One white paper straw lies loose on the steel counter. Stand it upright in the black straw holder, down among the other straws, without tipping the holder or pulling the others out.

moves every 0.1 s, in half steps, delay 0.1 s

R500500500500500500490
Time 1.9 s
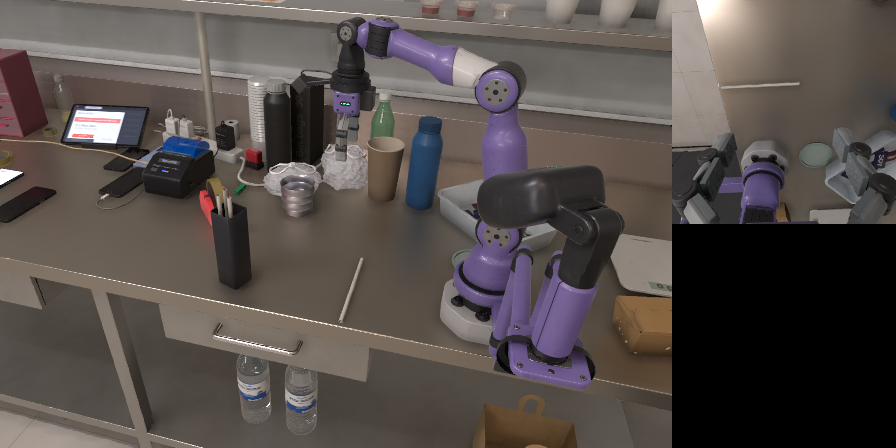C532 R508589458500600500524500597082

R499502496500498500500
R500506489499492497480
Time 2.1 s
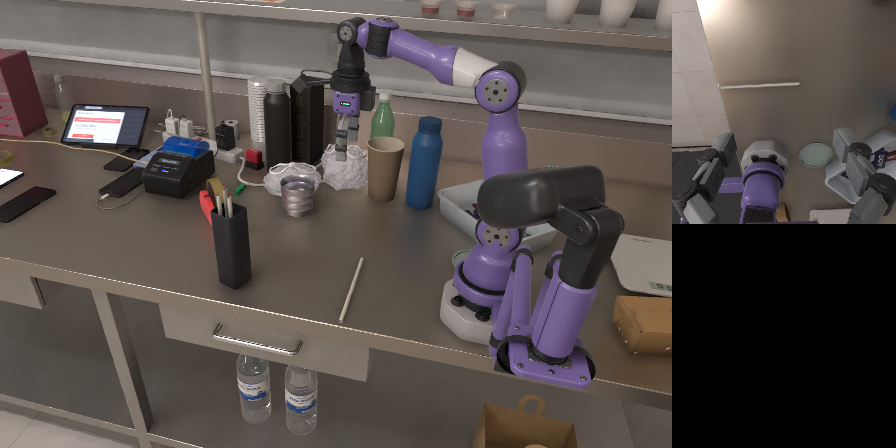C532 R508589458500600500524500597082

R501512479498484495500
R501518468496476494470
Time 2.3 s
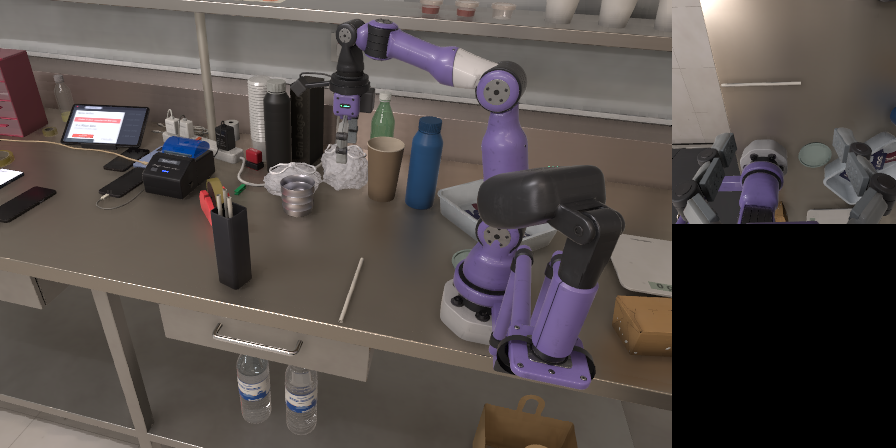C532 R508590456501600499520500598082

R500524460496472492500
R499528455496468492481
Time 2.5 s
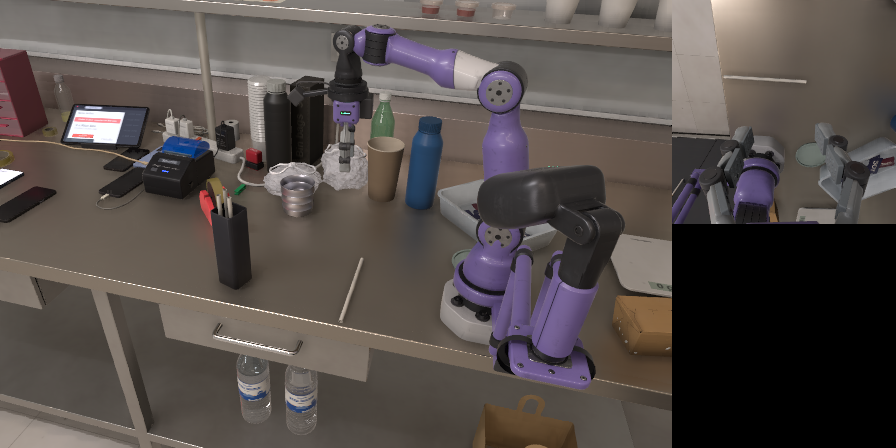C532 R508593452504600498510501600052

R499530455495466492500
R499532455495464492492
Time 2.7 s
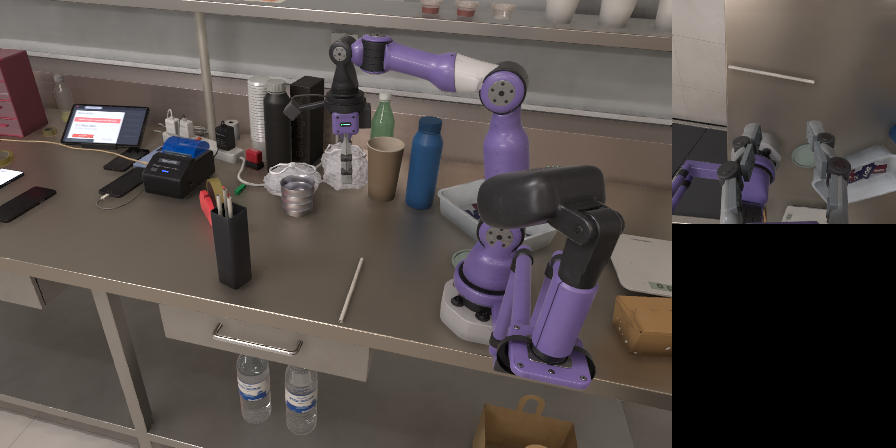C532 R508596447507600498497502600042

R499534457495464492500
R501536458495466492500
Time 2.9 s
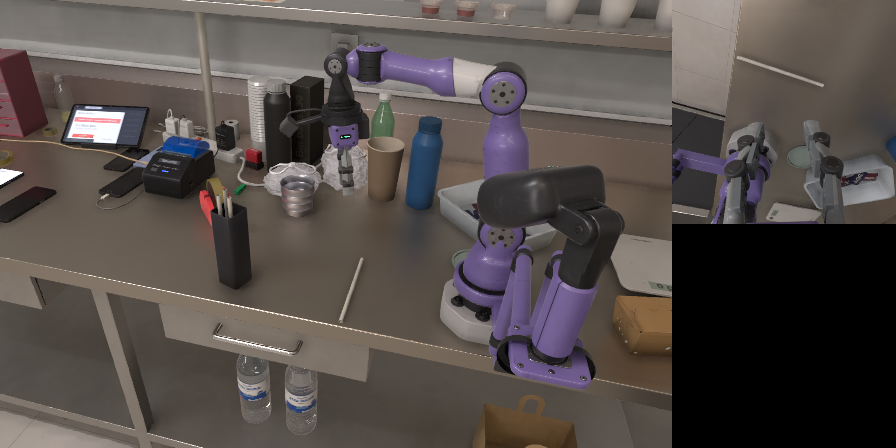C532 R508599442511599497484505599036

R502538460496466492500
R502540460496464494500
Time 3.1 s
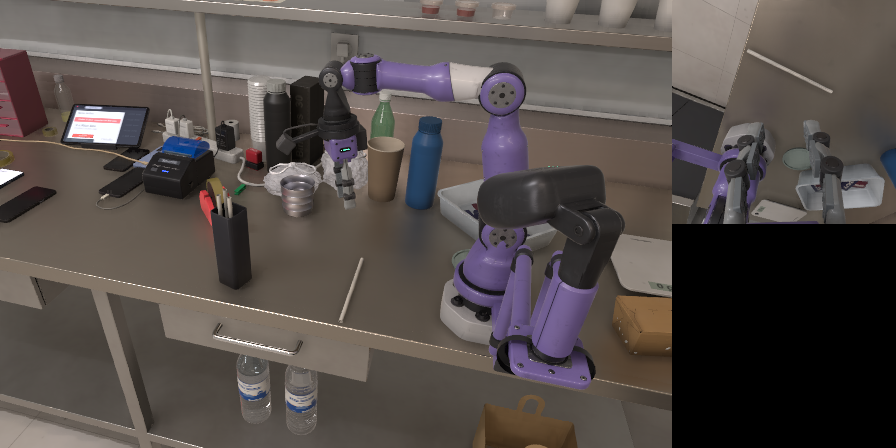C532 R508603437515599497472507596036

R499542461498464495500
R499540463499464496500
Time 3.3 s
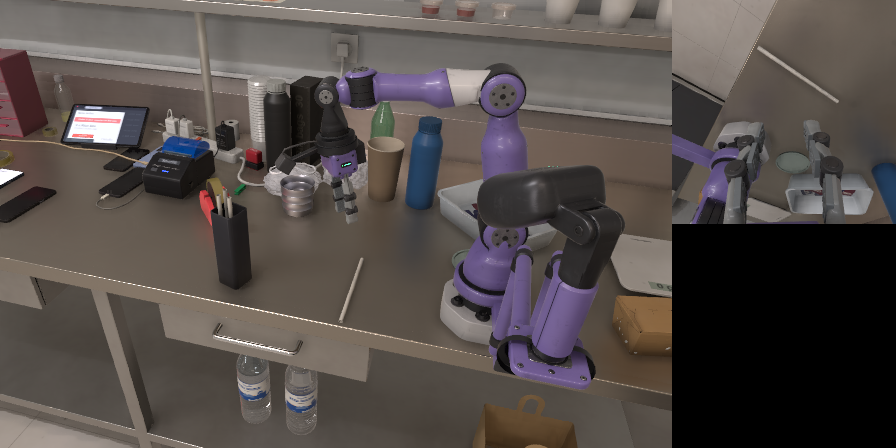C532 R508608432517599498459509591036

R499540463501464496500
R499540463503466497500
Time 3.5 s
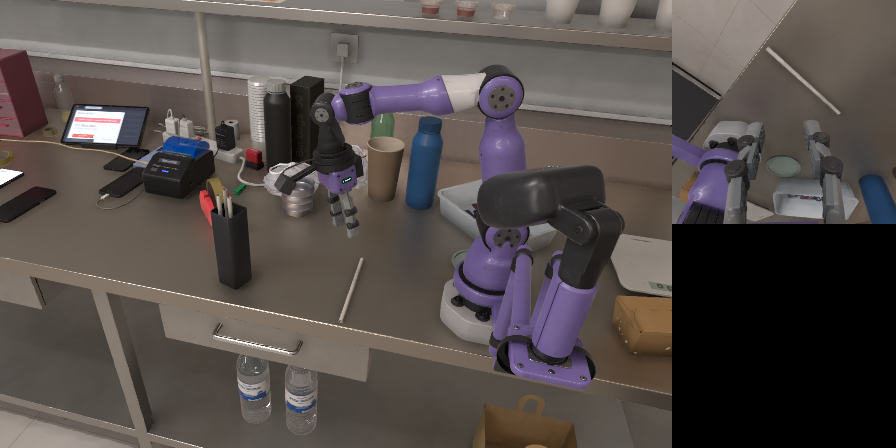C532 R508612428519598501447510584036

R500540466507466498500
R500540470509466499500
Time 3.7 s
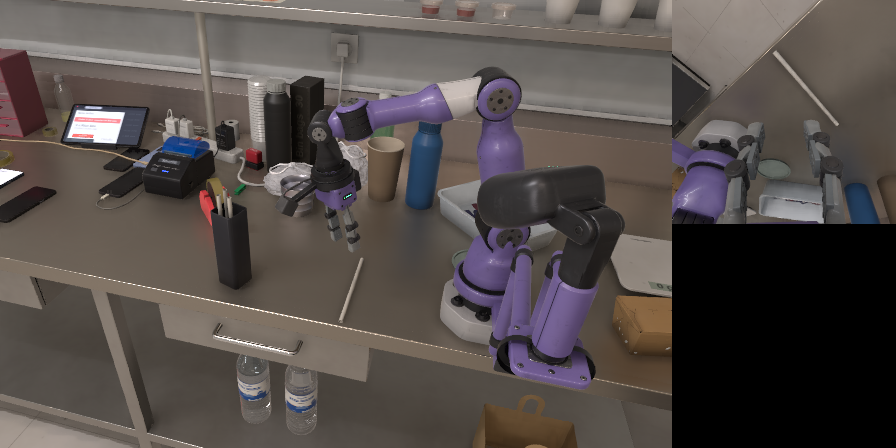C532 R508617424520598505436509577036

R500540472509466499500
R499540474511466498500
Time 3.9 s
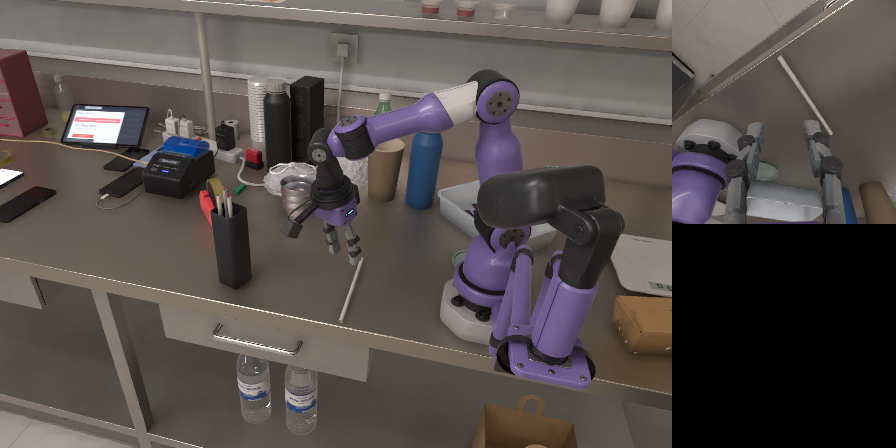C532 R508621421519597512427506568036

R498540476514466497500
R499540478514468497500
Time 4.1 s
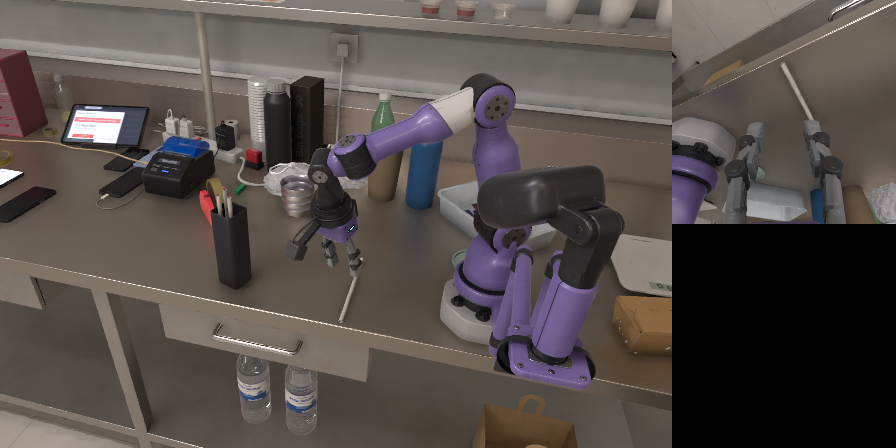C532 R507626418518596519418504558036

R498540482516470497500
R497540484516470497500
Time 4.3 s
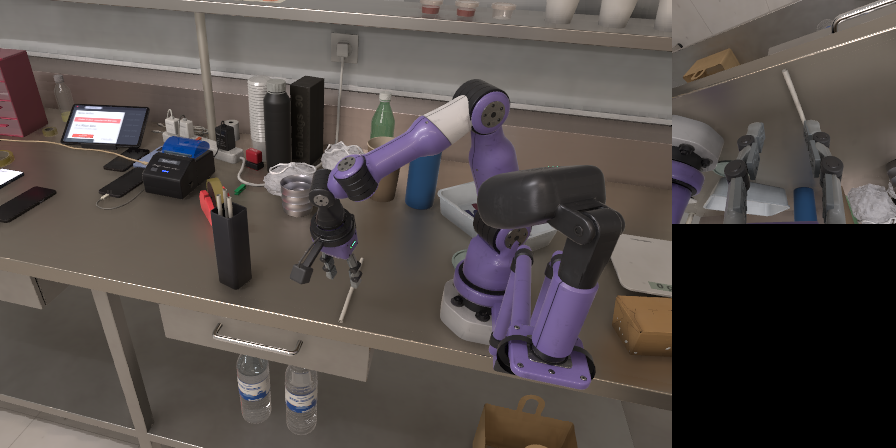C532 R507630416517595527412502548036

R498538489517470495500
R498536493517474495500
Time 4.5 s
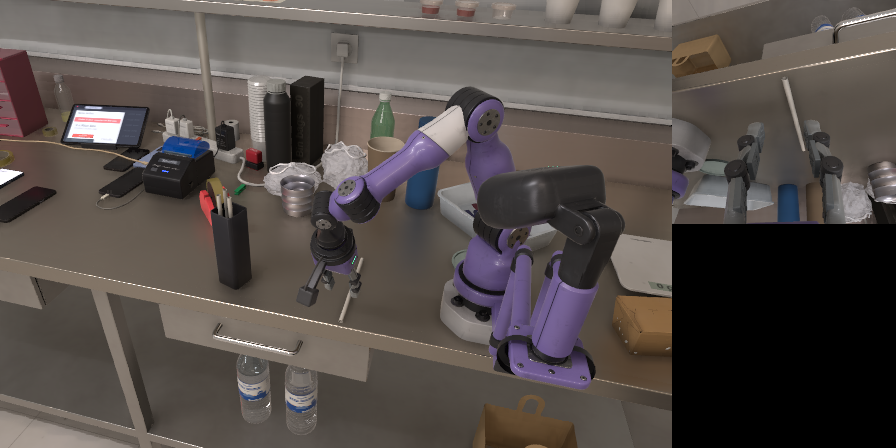C532 R507635414515593535407501537036

R499528496514480497500
R499518497509486499500
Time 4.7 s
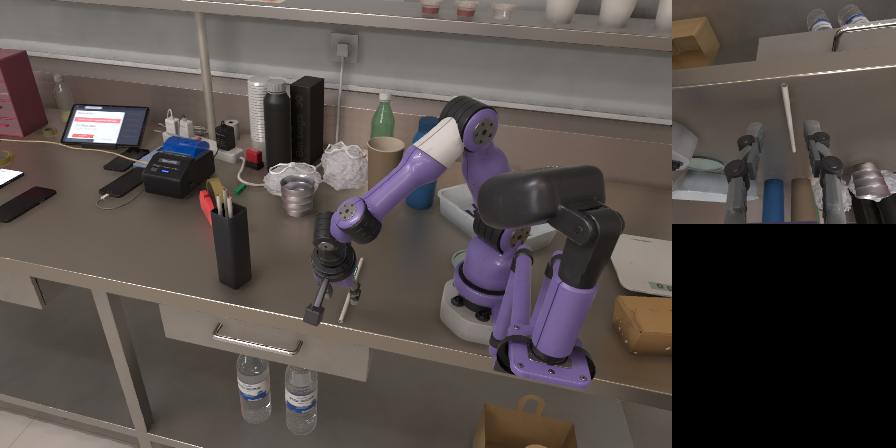C532 R507639413513590542404500528036

R500510500504492499500
R500504500
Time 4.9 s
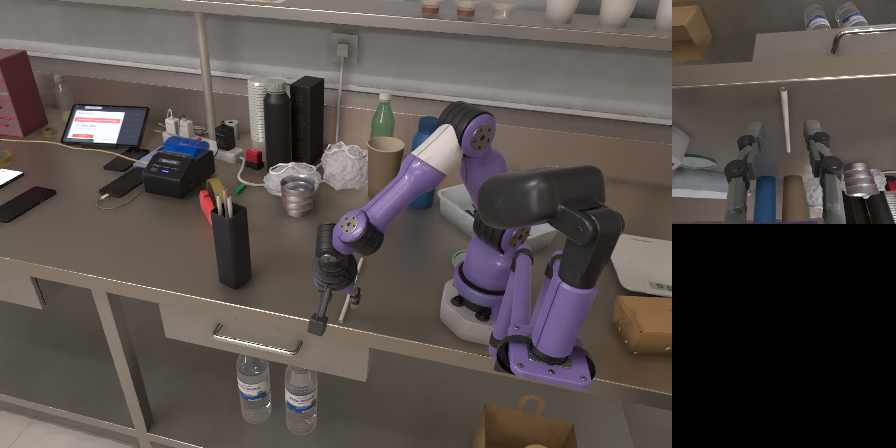C532 R507640413511588545403500524036

hold
hold
hold
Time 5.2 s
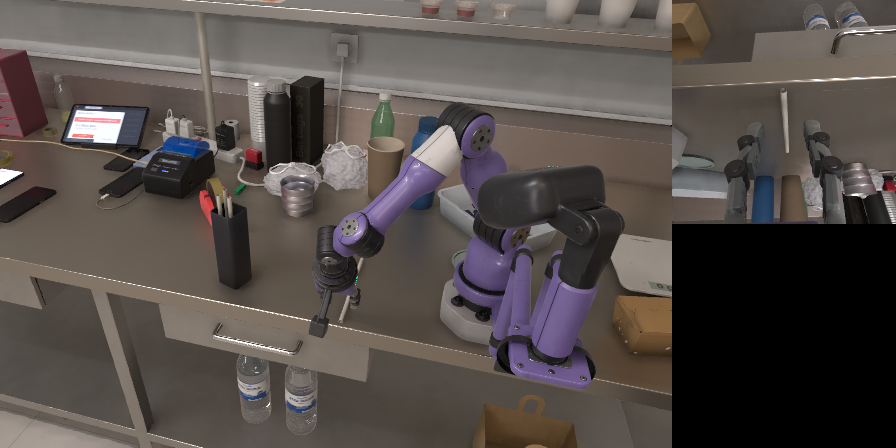C532 R507641413511588546403500523036

R502508507
R502518511
R503530514
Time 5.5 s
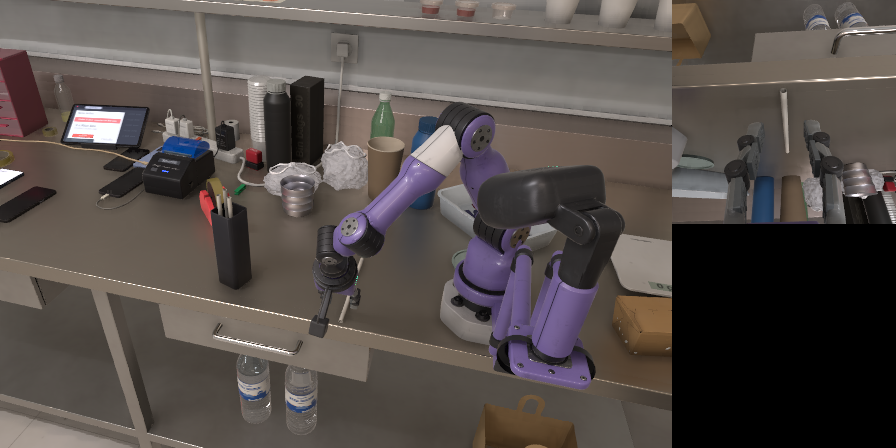C532 R507641414511588546403500523036

R503540514
R501540509
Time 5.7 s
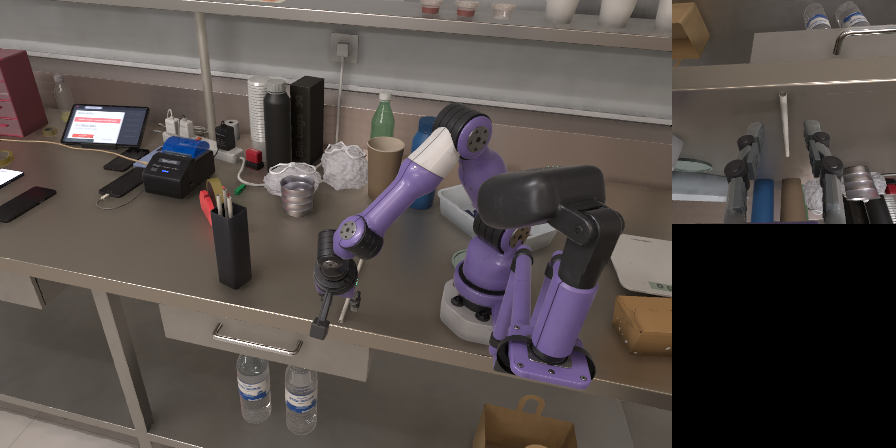C532 R507645415511588546403500523036

R501534504
R500526500
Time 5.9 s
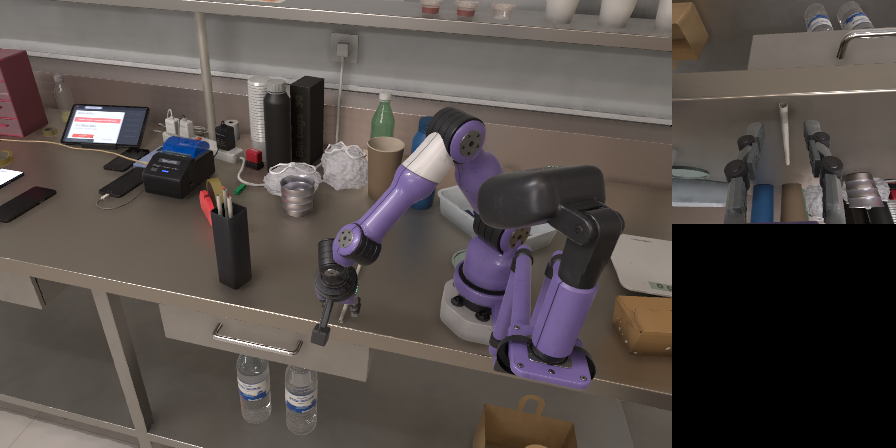C532 R507649416511588546403500524036

R500516500
hold
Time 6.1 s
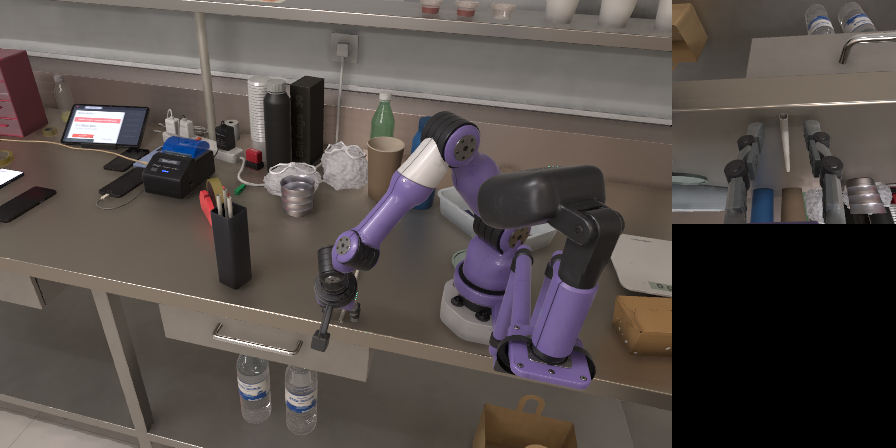C532 R507652417511588546403500524036

hold
R498500499
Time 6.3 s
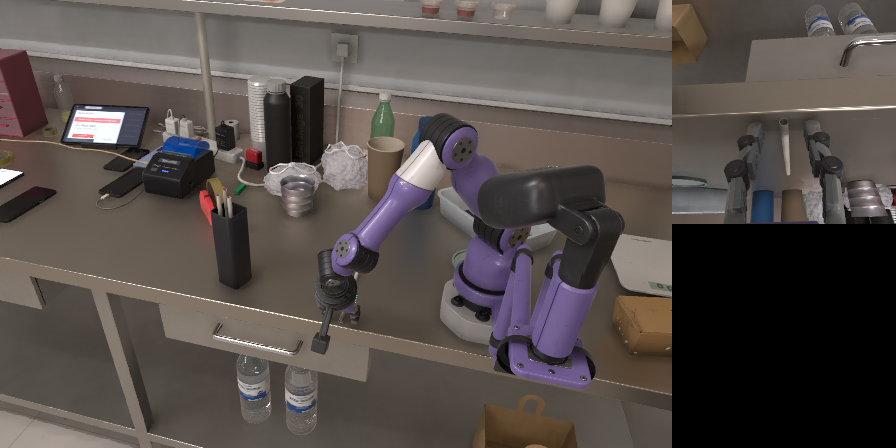C532 R508653417511588546403500523036

R498500499500500500471
R500500500
hold
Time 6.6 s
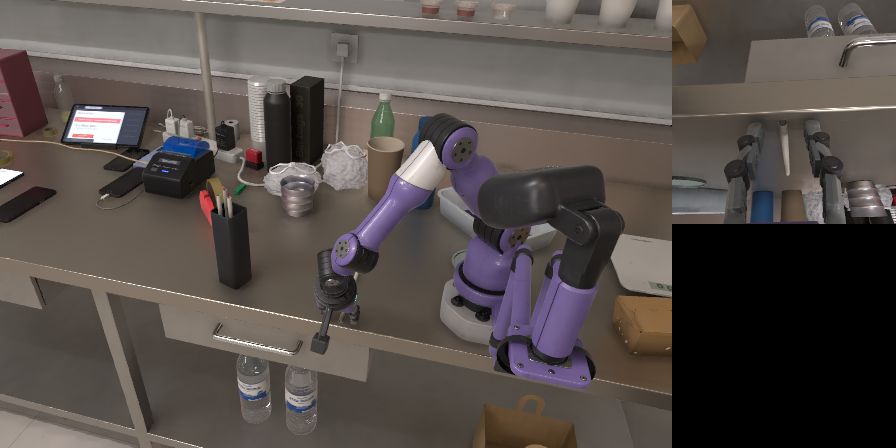C532 R507653417511588546403500524036

hold
hold
